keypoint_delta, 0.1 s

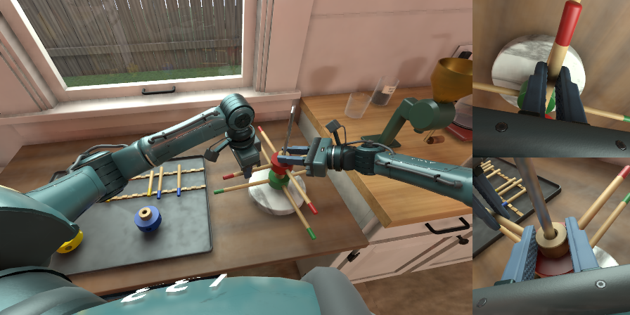R 138 435 448, -84 35 43, 46 0 89, 30. L 29 464 408, 13 99 7, -36 -1 93, 11. Base. Head 21 45. Camera 610, 0 71 71, 100 0 0

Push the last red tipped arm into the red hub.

R495508500504501507494502489 L503500510513498487502498506 B500500500 E499500
